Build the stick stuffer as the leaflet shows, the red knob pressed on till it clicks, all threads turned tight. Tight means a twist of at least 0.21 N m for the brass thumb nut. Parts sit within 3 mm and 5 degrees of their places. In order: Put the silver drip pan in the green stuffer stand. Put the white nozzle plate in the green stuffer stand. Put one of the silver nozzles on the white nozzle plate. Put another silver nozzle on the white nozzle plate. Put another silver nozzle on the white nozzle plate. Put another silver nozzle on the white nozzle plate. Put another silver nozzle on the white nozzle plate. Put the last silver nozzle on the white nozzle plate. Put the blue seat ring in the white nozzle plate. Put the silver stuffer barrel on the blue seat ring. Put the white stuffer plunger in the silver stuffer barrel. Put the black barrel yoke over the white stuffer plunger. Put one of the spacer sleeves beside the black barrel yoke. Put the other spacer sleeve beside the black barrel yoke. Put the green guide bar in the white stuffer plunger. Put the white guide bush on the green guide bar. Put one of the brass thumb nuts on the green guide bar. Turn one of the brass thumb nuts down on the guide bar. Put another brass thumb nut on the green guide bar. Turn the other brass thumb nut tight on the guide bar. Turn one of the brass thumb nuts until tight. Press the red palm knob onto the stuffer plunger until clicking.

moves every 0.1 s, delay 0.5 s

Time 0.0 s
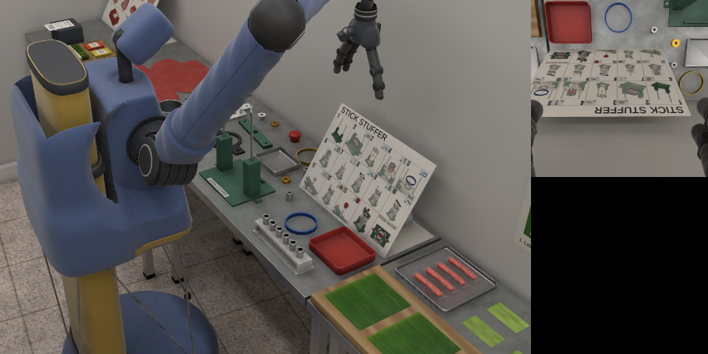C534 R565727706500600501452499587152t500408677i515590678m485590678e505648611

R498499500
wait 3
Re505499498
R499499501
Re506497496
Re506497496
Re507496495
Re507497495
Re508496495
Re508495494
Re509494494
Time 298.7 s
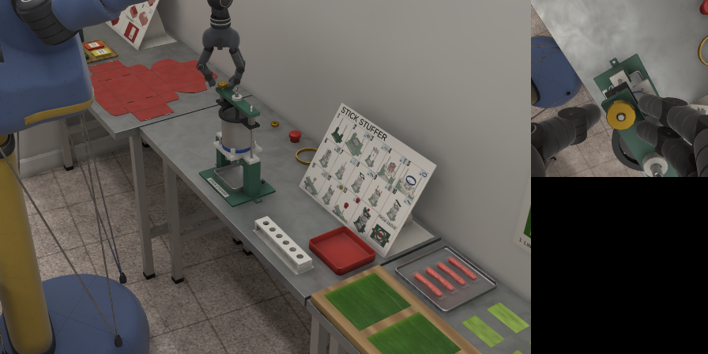C534 R466753755500600501600500507037t500469677i515529678m485529678e497616665

Rm500494500
Rt500506500i500495500m500494500
Rt500505500i500495500m500494500
Rt500505500i500495500m500494500
Rt500501500i500495500m500499500
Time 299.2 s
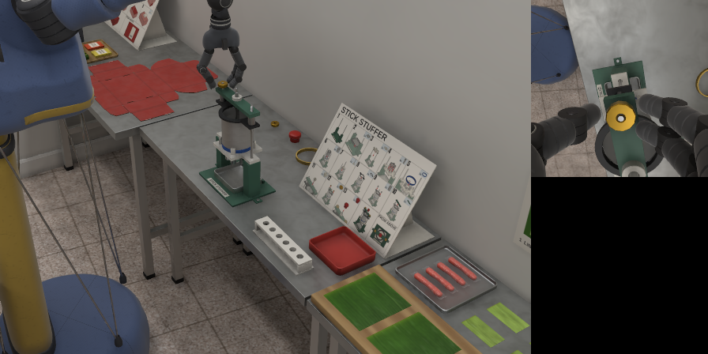C534 R466754755500600501595500531037t500469677i515529678m485529678e497615665

Ri500494500
Rt500506498i500496499m500494498
Rt500512496i500494497m500489496
Rt500512496i500494497
R499499500500502500500i500493497m500490497
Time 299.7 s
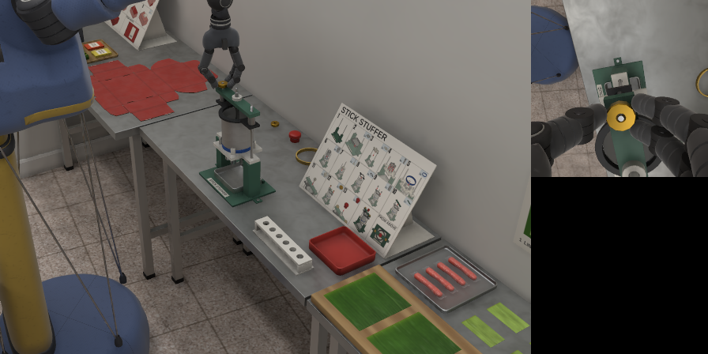C534 R466754755500600501595500531023t500476677i515521679m485522679e497615665

R499498500500514500500
R499498500500528500500e501504495
R499499500500539500500
R499498500500545500500t500513496m500489497
R499498500500547500500t500514495i500491497m500488496e501506497
R498499500500548499500t500515495i500490497m500488496
R498499500500548499500t500515494
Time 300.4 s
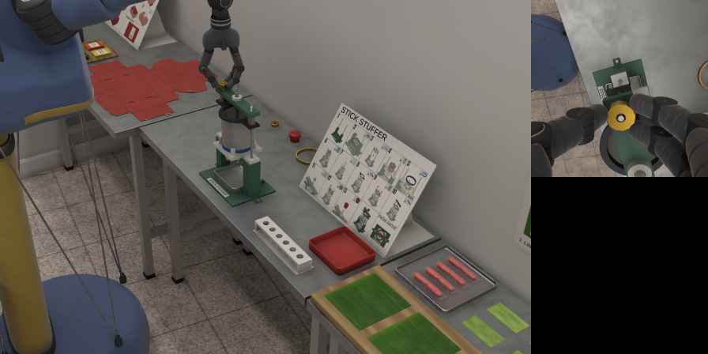C534 R466754755500600501599500517021t500477677i515520678m485521679e497616665

R498499500500547500500e502506496
R498499500500547500500i500490496
R498499500500548500500
R498499500500548500500e502507496
R498499500500547500500
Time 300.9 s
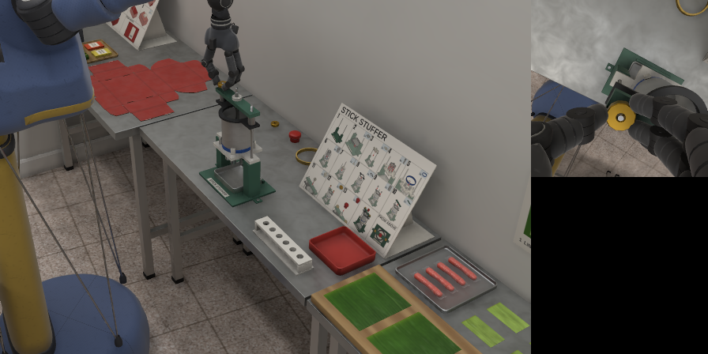C534 R467754756500600502578501437020t500477677i515519678m485520679e498618664

R497498500500547500500
R497498500500548500500e502507496
R497499500500548500500
R497498501500548500500e501505497
R497498501500547500500
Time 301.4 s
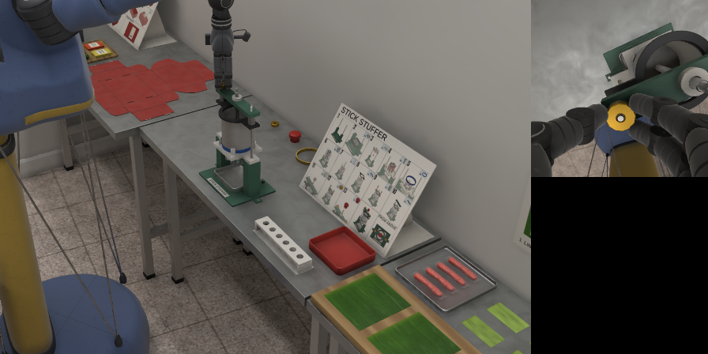C534 R467754756500600501499501400020t500477677i515519678m485520679e499621663

R497499501500547500500
R498499501500548500500e502507496
R498498501500548500500
R497498501500547500500e501506497
R498499501500547500500
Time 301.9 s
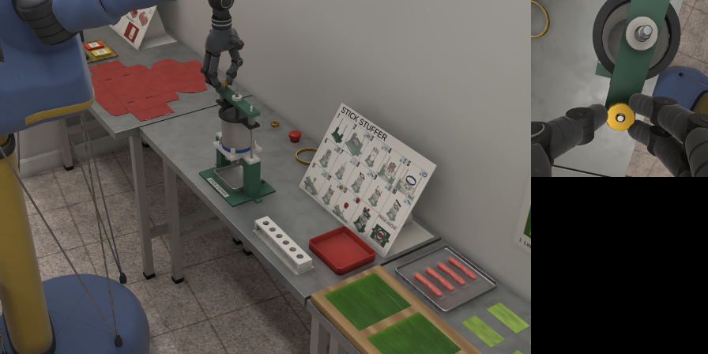C534 R467754755500600501421501438020t500477677i515519678m485520678e500623662

R498499501500547500500e501506497
R498498501500548500500
R498499501500548500500
R498499501500548500500e501506497
R498498501500547500500
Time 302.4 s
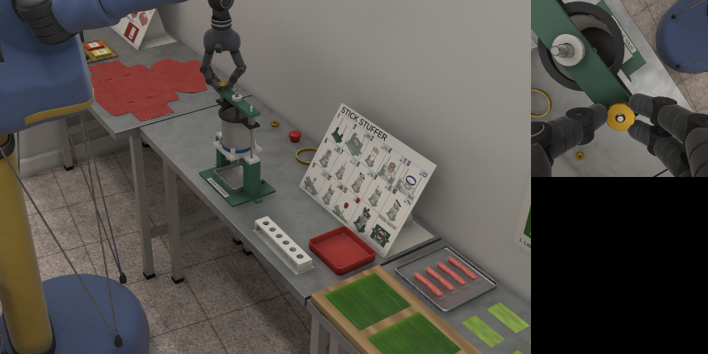C534 R467754755500600501403500522020t500477677i515519678m485520678e500626661

R498499501500547500500
R498499501500548500500e501506496
R498498501500548500500
R498498501500547500500e501506496
R499499501500547500500
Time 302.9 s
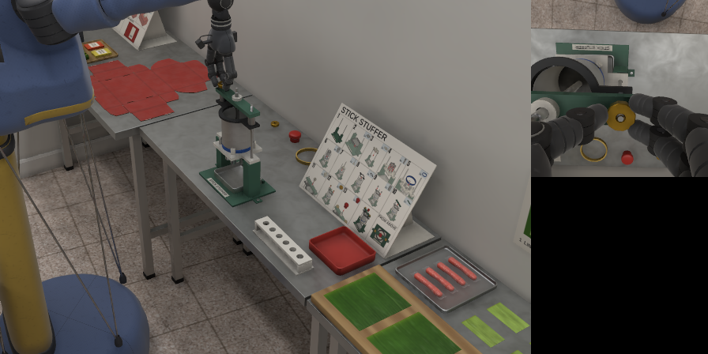C534 R467754755500600501457499590020t500477677i515519678m485520678e501629660

R498499501500546500500e501505497
R498498500500532500500
R499499500500513500500
hold
hold
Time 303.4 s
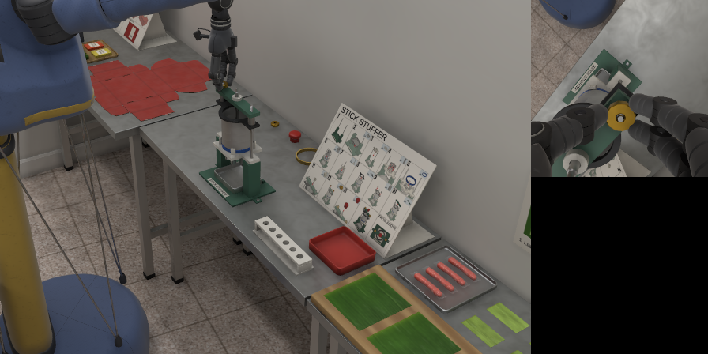C534 R466754755500600501543499590020t500477677i515519678m485520678e502631660

R499498500500499500500t500509497i500495498m500493498
R499498500500496500500t500502500i500499500m500499500
R499498500500485500500t500499500i500501500m500501500
R499498500500473500500t500498500i500502500m500502500
R499498500500462500500t500497499i500503499m500503499e498497500
R498498501500455500500t500494499i500506499m500508499
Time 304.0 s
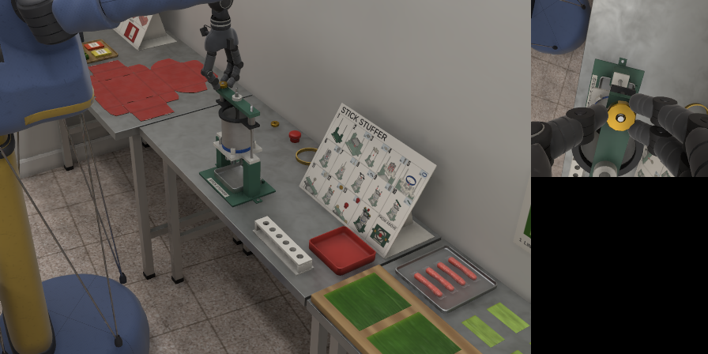C534 R466754755500600502573499568020t500477676i515519678m485520678e502633659

R498498501500453500500t500494500i500507500m500508500e498496501
R499499500500453499500t500497500m500505500
R499499501500452499500
R499499500500452500500e498497500
R499499500500453500500
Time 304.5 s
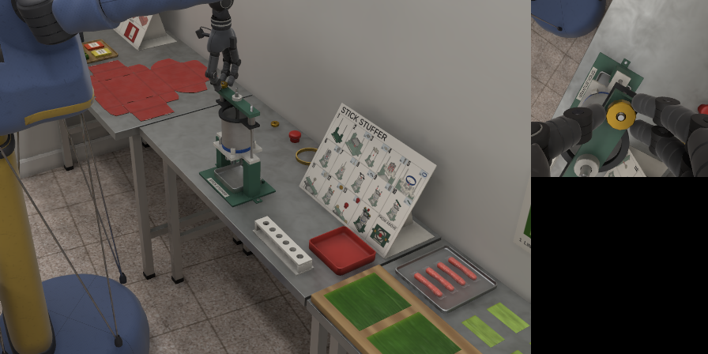C534 R467754755499600502544499590026t500474677i515522678m485523679e502632659

R499498501500453500500
R499498501500453500500e498497501
R499499501500453500500
R498499501500452500500e499497499
R498499501500452500500
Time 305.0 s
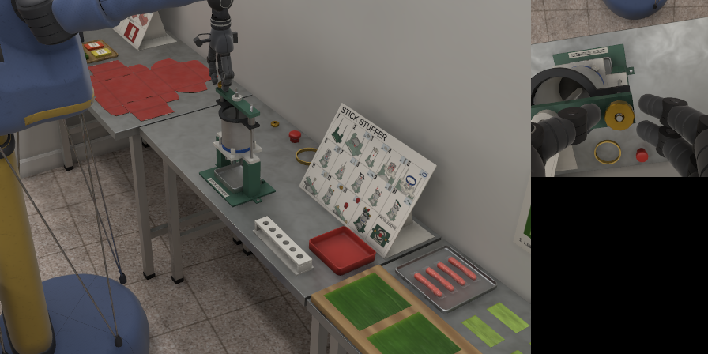C534 R467754755500600501457499590037t500469676i515529678m485529678e501629660

R499498501500453499500e499496499
R499499501500453499500
R498498502500453500500e499497499
R498499501500453500500
R499499501500452500500e498495499
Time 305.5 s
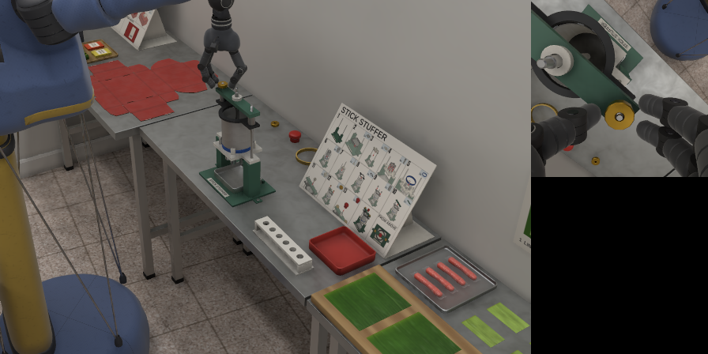C534 R467754755499600501403499523037t500469676i515529678m485529678e501627661

R498499500500452500500
R498498501500453500500
R498498501500453500500e499496499
R498498501500453500500
R498499500500453500500e499496498
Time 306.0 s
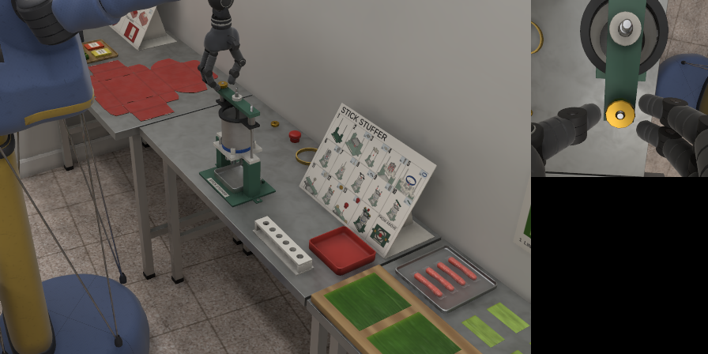C534 R467754756500600501421501439037t500469676i515529678m485529678e500624662

R498500500500453500500
R498499500500452500500
R498498500500452500500e498496498
R498498500500453500500
R498498501500453500500e498495499
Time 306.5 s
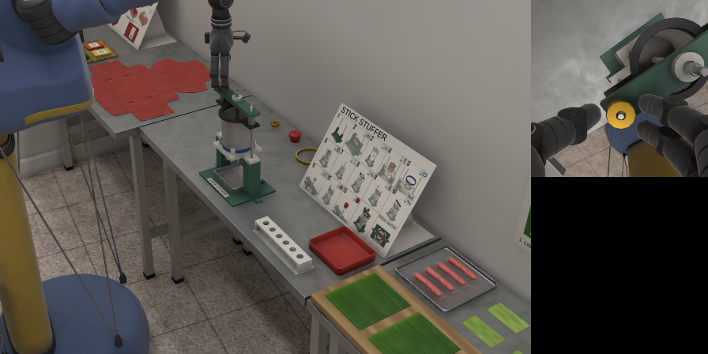C534 R467753756500600501499501400037t500469676i515529678m485529678e499621663

R499499500500453500500
R499499500500453500500e499497498
R498499500500452500500
R498499500500454500500e499497499
R499500500500469500500
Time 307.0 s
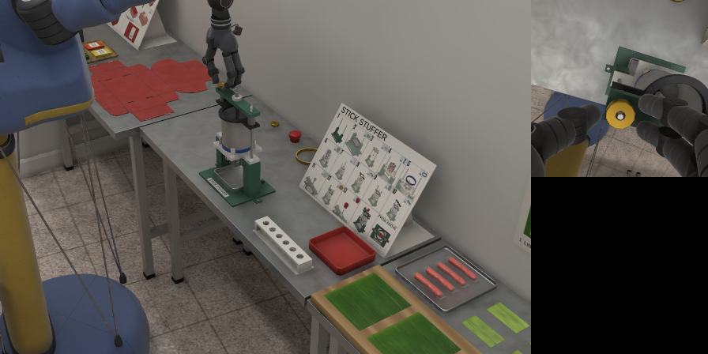C534 R466754755500600501577501436037t500469676i515529678m485529678e498618664

R499499500500487500500
hold
hold
Rt500502500i500498500m500497500
Rt500505500i500496500m500495500
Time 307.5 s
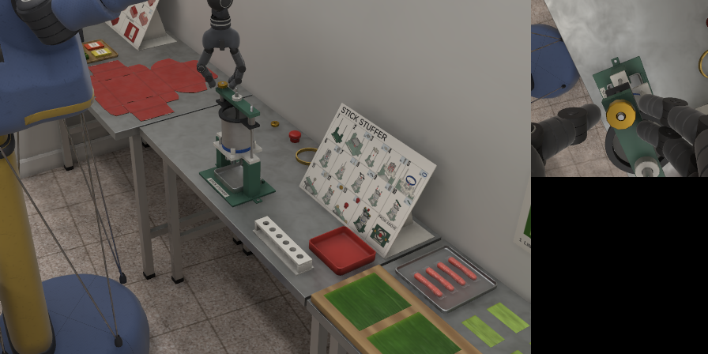C534 R466754755500600501598500520037t500469676i515529678m485529678e497616665

Ri500496500m500495500
Rt500504500i500496500m500495500
Rt500504500i500496500m500495500
Rt500504500i500496500m500495500
Rt500499500i500496500m500495500
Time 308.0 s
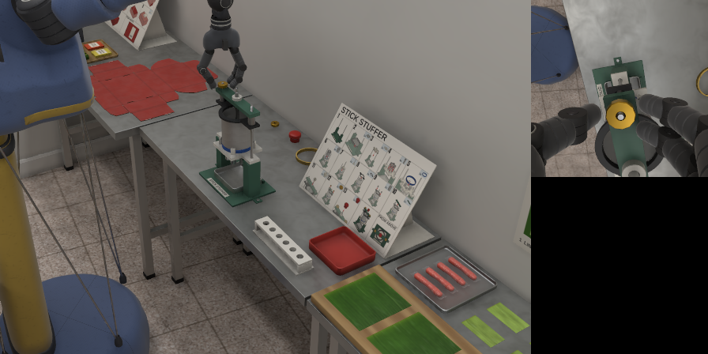C534 R466754755500600501595500531035t500470676i515528678m485528678e497615665

Rt500499500i500496500m500499500
Rt500505499i500498500m500497499
R498499501t500511497i500495498m500494498
R498499501500501500500t500516494i500492496m500490496
R498499501500512500500i500491496
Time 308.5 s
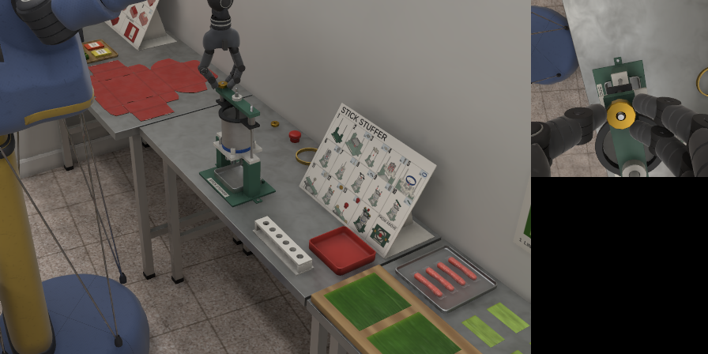C534 R466754755500600501595500531024t500475677i515522678m485521678e497615665

R499499502500526499500t500514495i500490497m500489496e501504498
R499499502500537499500
R499499502500544500500e502506496
R499499502500547500500i500491497
R499499501500548500500e503508495
R499499501500548500500
R499499501500547500500e502506496
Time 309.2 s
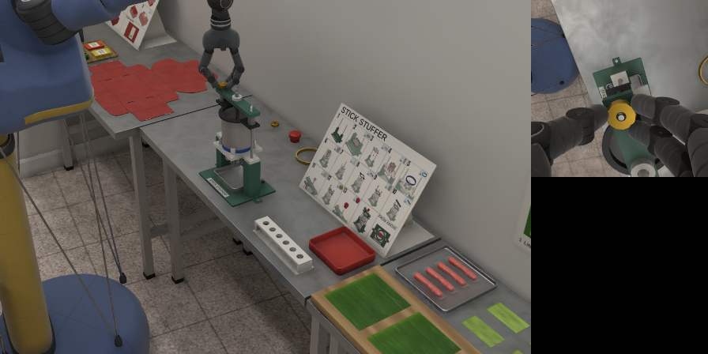C534 R466754755500600501599500512020t500477676i515521677m485520678e497616665

R499499501500547499500
R499499501500548499500
R499499501500548500500e502507495
R499499501500547500500
R499499500500547500500
